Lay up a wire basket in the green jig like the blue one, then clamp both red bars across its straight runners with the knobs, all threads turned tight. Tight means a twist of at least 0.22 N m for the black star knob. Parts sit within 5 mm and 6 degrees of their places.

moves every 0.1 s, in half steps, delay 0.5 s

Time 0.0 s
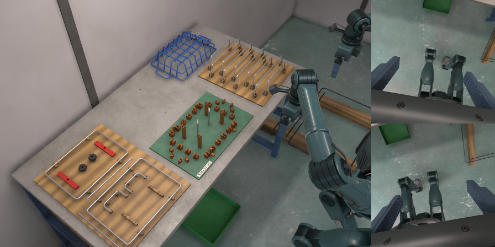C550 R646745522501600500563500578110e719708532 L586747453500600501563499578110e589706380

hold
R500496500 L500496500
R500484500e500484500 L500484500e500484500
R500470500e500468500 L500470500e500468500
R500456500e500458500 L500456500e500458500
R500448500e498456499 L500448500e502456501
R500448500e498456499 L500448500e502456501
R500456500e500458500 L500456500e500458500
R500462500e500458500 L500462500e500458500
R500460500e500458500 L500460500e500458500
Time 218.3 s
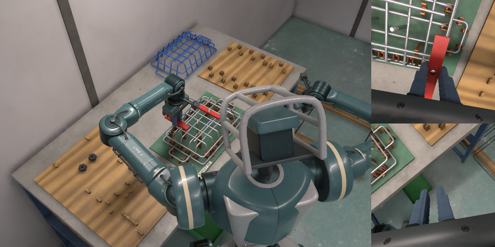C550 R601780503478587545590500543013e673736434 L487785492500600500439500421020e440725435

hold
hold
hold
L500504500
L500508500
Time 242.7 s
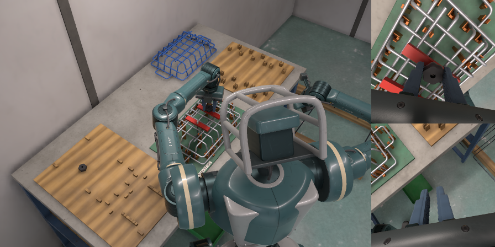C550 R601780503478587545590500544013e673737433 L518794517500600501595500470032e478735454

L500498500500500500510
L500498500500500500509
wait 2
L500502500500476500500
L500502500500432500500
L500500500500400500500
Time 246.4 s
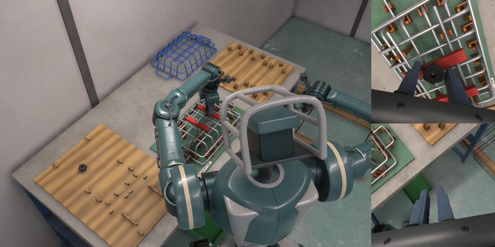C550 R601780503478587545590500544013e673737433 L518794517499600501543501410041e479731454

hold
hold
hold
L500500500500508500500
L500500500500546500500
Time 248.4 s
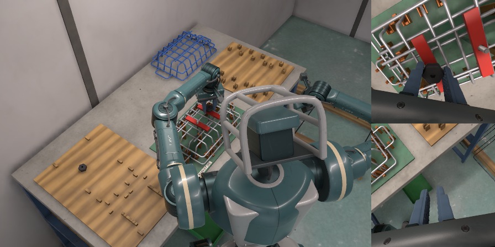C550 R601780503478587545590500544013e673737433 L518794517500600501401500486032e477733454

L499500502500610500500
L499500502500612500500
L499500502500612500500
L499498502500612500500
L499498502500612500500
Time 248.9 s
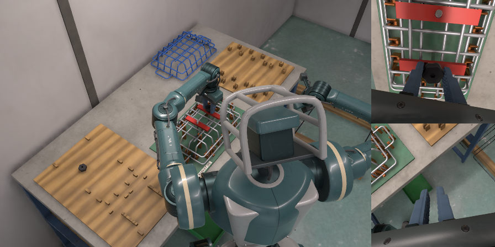C550 R601780503478587545590500544013e673737433 L518794517500600500446500584032e478734454

L500498500500612500500
L500498500500610500500
L500498500500612500500
L500498500500612500500
L500498500500612500500
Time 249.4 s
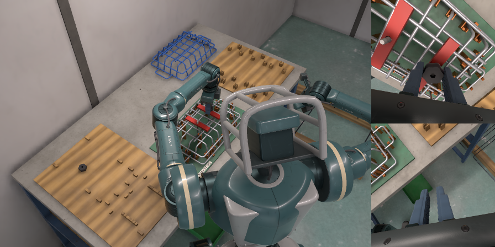C550 R601780503478587545590500544013e673737433 L518794517500600500544500590032e478734454

L500498500500612500500
L500498500500604500500
L500498500500566500500
hold
hold
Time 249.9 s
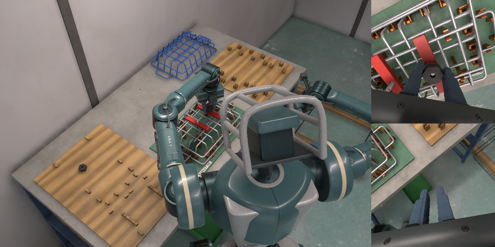C550 R601780503478587545590500544013e673737433 L518794517500600501600500508032e478735454

hold
L500498500500500500510
L500498500500500500509
hold
hold
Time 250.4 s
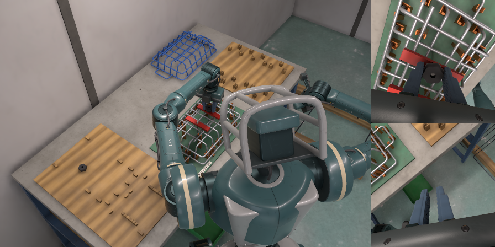C550 R601780503478587545590500544013e673737433 L518794517500600501592500460032e478735454

L500500500500476500500
L500500500500432500500
L498500499500400500500
L498500499500390500500
L498500499500390500500
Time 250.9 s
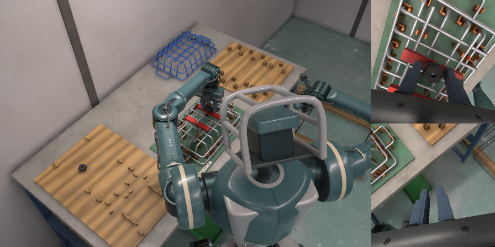C550 R601780503478587545590500544013e673737433 L518794517500600501592501460041e478735454

L500500500500390500500
L500500500500388500500
L500500500500388500500
L498500499500388500500
L499500497500390500500
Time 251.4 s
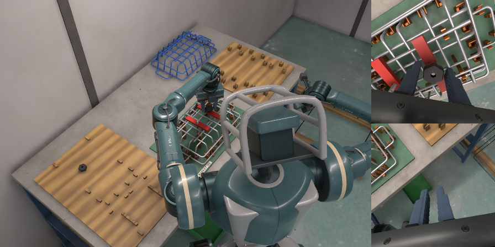C550 R601780503478587545590500544013e673737433 L518794517499600501591500541041e478735454

L501500498500390500500e497492501
L500500500502388501500
L500500500502388501500
L501502498500388500500
L500500500500390500500
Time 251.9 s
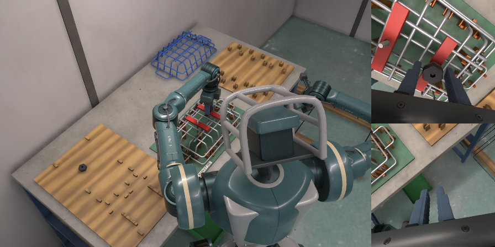C550 R601780503478587545590500544013e673737433 L517794517499600500512500599041e478735454

L500500500500390500500
L501500498500388500500
L501500498500388500500
L502500501500388500500
L502500501502388501500
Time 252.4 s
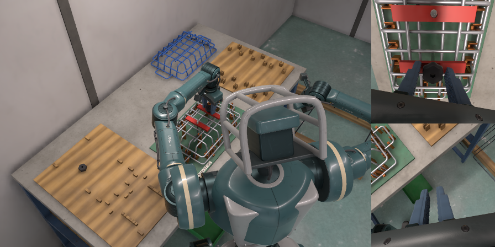C550 R601780503478587545590500544013e673737433 L518794517499600500421499561041e478733454

L502500501502390501500
L500500500500390500500
L500500500500388500500
L502500501500388500500
L501500503500390500500
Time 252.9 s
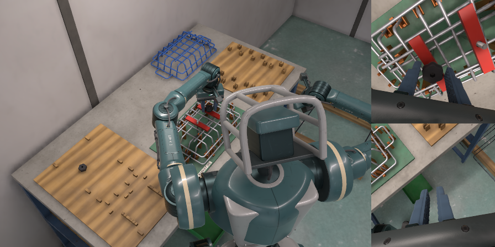C550 R601780503478587545590500544013e673737433 L518794517499600500404499473041e478733454

L499500502500390500500
L500500500502388501500
L500500500502388501500
L500500500500414500500e503488499
L500500500500458500500
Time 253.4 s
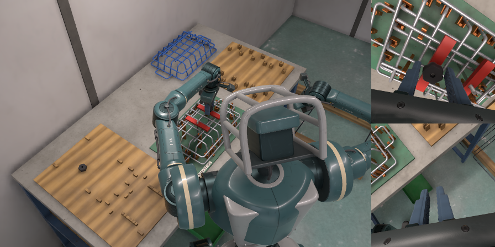C550 R601780503478587545590500544013e673737433 L518794517499600500473500404041e478733454

L500500500500488500500
hold
hold
L500500500500502500460
hold
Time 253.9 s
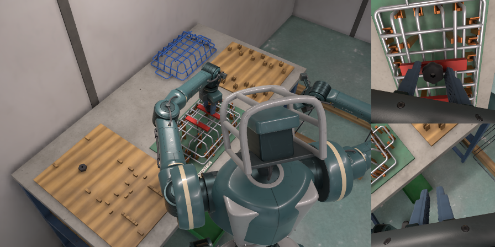C550 R601780503478587545590500543013e673737433 L518794517499600501559501419041e479731454

L500500500500500500500
hold
L500500500500524500500
L500500500500568500500
L500500500500600500500
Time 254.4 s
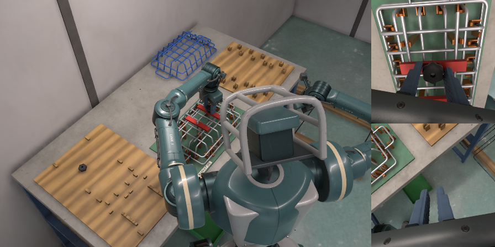C550 R601780503478587545590500544013e673737433 L518794517499600501559501419033e479731454

L500500500498610499500
L498500499498610499500
L498500499500610500500
L498500499500612500500
L498498499500612500500
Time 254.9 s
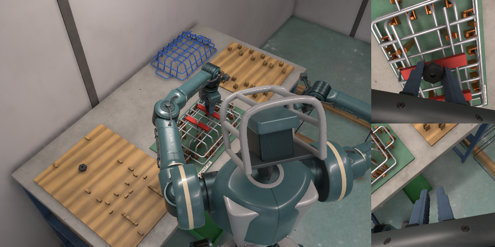C550 R601780503478587545590500544013e673737433 L518794517499600501520501402032e478731454

L498498499499612502500
L498498499499612502500
L497498501499610502500
L497498501499610502500
L497498501499612502500
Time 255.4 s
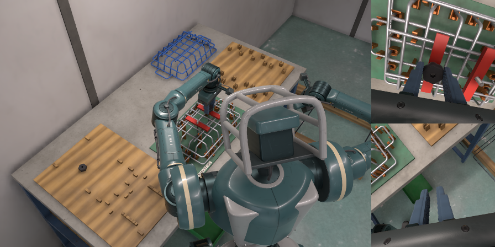C550 R601780503478587545590500543013e673737433 L518794517500600501427500432032e478732454

L497498501499612502500
L497498501499612502500
L499498502500612500500
L499498502500610500500
L499498502500610500500
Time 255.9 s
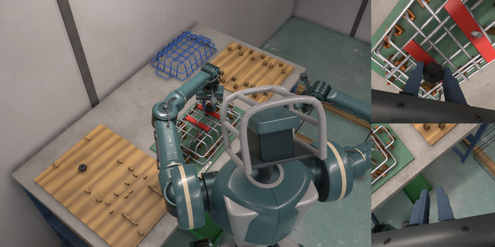C550 R601780503478587545590500544013e673737433 L518794517500600501404500528032e477733454

L499498502500612500500
L499498502500612500500
L499498502500612500500
L499498502500612500500
L501498503500612500500
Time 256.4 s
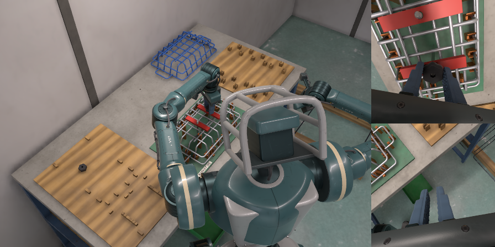C550 R601780503478587545590500544013e673737433 L518794517500600500464500593032e478734454

L501498503500610500500
L501498503500612500500
L500498500500612500500
L500498500500612500500
L500498500500612500500
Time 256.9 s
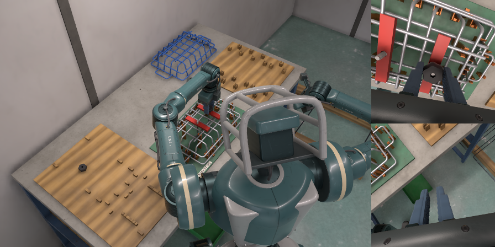C550 R601780503478587545590500543013e673737433 L518794517500600500562500579032e478735454

L500498500500586500500
L500498500500542500500
L500496500500512500500
hold
hold
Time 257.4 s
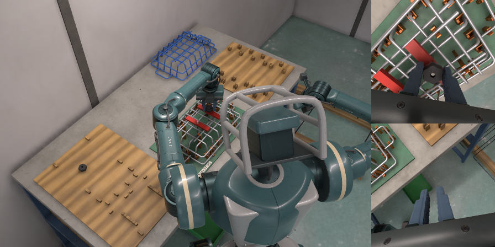C550 R601780503478587545590500543013e673737434 L518794517500600500597500478032e478735454

hold
hold
L500494500
hold
L500492500
hold
hold
L500492500500500500510
L500492500500500500509
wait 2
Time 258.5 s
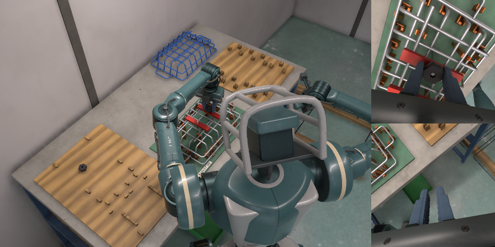C550 R601780503478587545590500544013e673737433 L518794517500600500591501460032e478735454

L500504500500480500500
L500502500500440500500
L498502499500408500500
L498502499500396500500
L500500500500394500500
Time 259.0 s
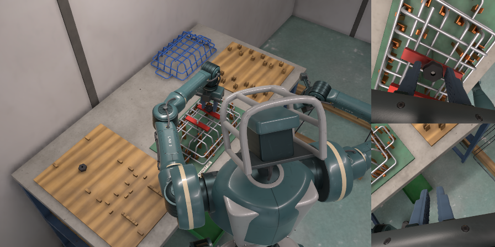C550 R601780503478587545590500544013e673737433 L518793517500600501591501460041e478734454

L500500500500392500500
L500500500500392500500
L498500499500394500500
L498500499500394500500
L498500499500394500500
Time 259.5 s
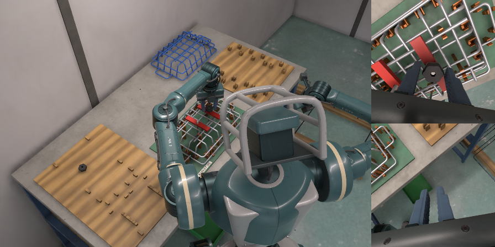C550 R601780503478587545590500544013e673737433 L518794517499600501597500526041e478735454

L500500500500394500500e497492501
L500500500500394500500
L501500498500394500500
L501500498502394501500
L500500500502394501500
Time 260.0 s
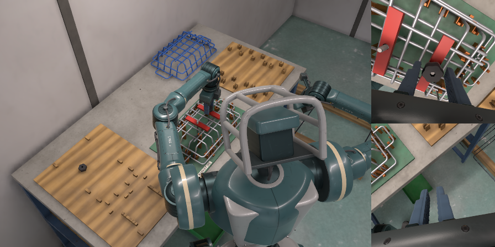C550 R601780503478587545590500544013e673737433 L517794517499600500522500598041e478734454

L500500500500394500500
L500500500500394500500
L501500498500394500500
L501500498500394500500
L500500500500394500500
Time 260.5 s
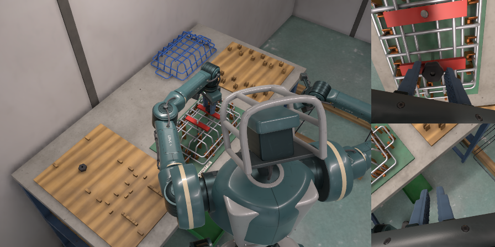C550 R601780503478587545590500544013e673737433 L518794517499600501431499573041e478733454

L502500501502394501500
L502500501502394501500
L500498500500394500500
L500498500500394500500
L500500500500414500500
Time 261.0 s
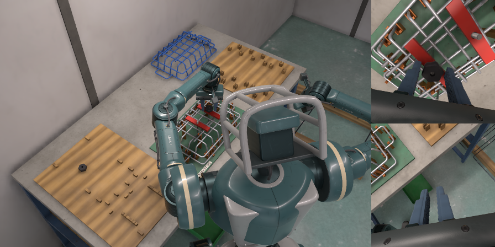C550 R601780503478587545590500544013e673737433 L518794517499600500401500483041e478733454

L502500501500454500500
L500500500
hold
hold
hold
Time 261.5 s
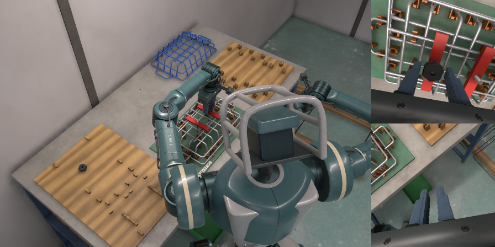C550 R601780503478587545590500544013e673737433 L518794517499600500454500411041e478732454

hold
L500504500
hold
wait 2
L500500500500500500460
hold
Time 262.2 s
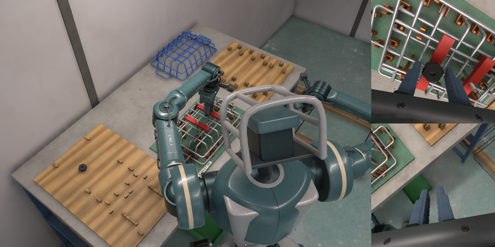C550 R601780503478587545590500544013e673737433 L518794517499600500460500409041e478732454

hold
hold
L500500500500520500500
L500500500500562500500
L500500500500594500500
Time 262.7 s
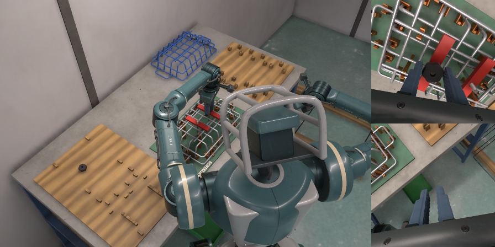C550 R601780503478587545590500544013e673737433 L518794517499600500460500409033e478733454

L498500499500606500500
L498500499500608500500
L498500499500608500500
L498500499498608499500
L500500500498610499500
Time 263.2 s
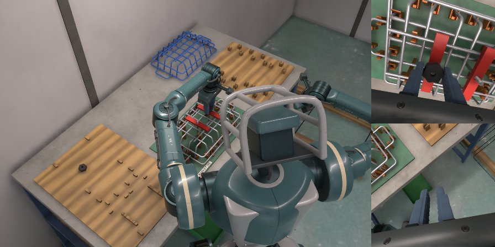C550 R601780503478587545590500544013e673737433 L518794517499600501435500424032e478733454

L499500502500610500500
L499500502500608500500
L499500502500608500500
L499500502500608500500
L499498502500608500500
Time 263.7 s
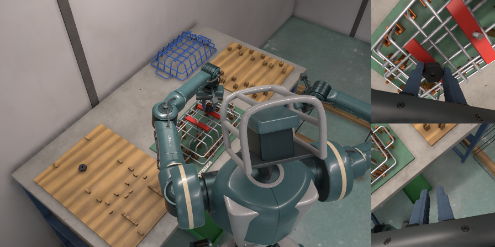C550 R601780503478587545590500544013e673737433 L518794517500600501403499524032e478734454

L499498502500608500500
L499498502499610502500
L499498502499610502500
L499498502500610500500
L501498503500610500500
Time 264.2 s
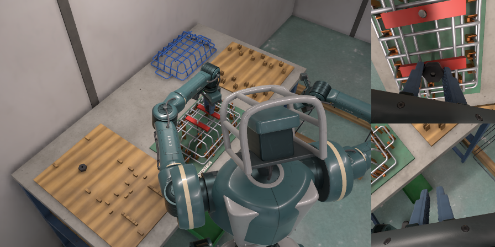C550 R601780503478587545590500544013e673737433 L518794517500600501468499595032e477734454

L501498503500590500500
L502498501500548500500
L502498501500518500500
hold
L502498501500502500500
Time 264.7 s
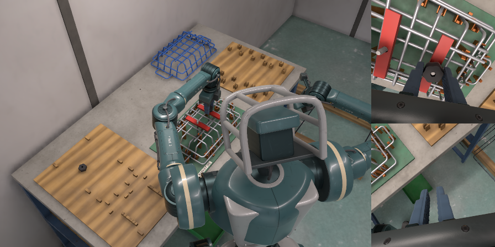C550 R601780503478587545590500544013e673737433 L518794517500600501562500579032e478735454

hold
L503498499500514500500
L503498499500542500500
L500498500500550500500
L499498502500530500500
L502500501500510500500
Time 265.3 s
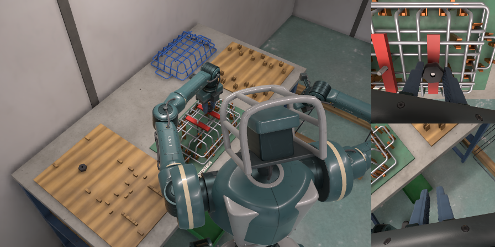C550 R601780503478587545590500544013e673737433 L518794517499600500577500564033e478735454

hold
hold
L502500501500530500500
L502500501500554500500
L500500500500542500500
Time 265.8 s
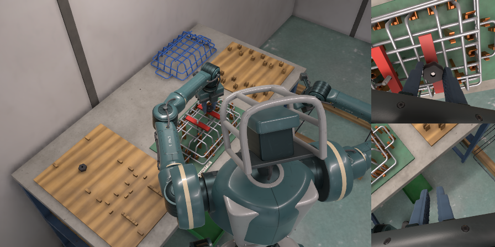C550 R601780503478587545590500544013e673737433 L518794517499600500591500542033e478735454

hold
L500500500500506500500
hold
hold
L500500500500502500511
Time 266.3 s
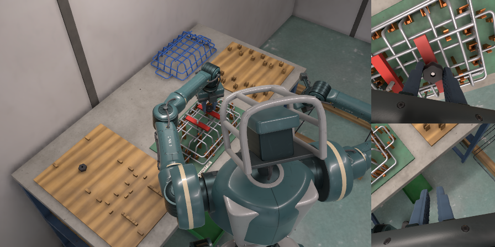C550 R601780503478587545590500544013e673737433 L518794517499600501598500520034e478735454

hold
hold
hold
L498496499
L489480495500496500500
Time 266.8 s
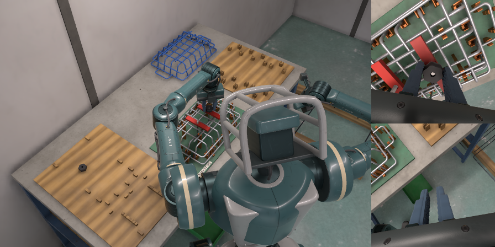C550 R601780503478587545590500544013e673737433 L518794517499600501599501516033e478735454

L476462489500490500500
L449458477500482500500
L415466466499472502500
L403482458498470499500e403482463
L401494457498468499500e406484455
